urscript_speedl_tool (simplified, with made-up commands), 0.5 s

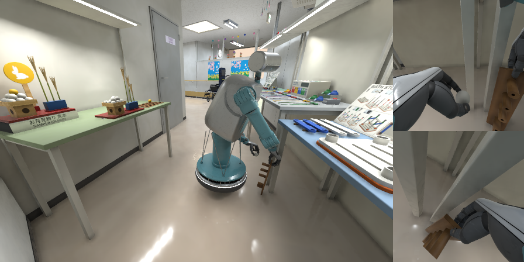R 617 699 1014, -25 95 19, 84 31 -44, 7, tips 16 38 124, 22 60 125, 5 59 125. L 556 708 1184, 19 83 -53, -95 2 -31, 19, tips 16 -24 124, 15 -70 126, 7 -45 63. Base. Camera 1036, -1 37 93, 100 1 0

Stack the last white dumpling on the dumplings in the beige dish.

right: speedl(in_tool([0.010, 0.000, 0.008, 0.13, -0.05, -0.12]), a=5)
right: rq_move(255)
right: set_thumb([0.000, 0.000, 0.000])
right: set_index([0.000, 0.000, 0.000])
right: set_middle([0.000, 0.000, 0.000])
left: speedl(in_tool([0.000, 0.000, 0.000, 0.00, 0.00, 0.00]), a=5)
left: rq_move(245)
left: set_thumb([0.000, 0.000, 0.000])
left: set_index([0.000, 0.000, 0.000])
left: set_middle([0.000, 0.000, 0.000])
set_base([0.000, 0.000, 0.000])
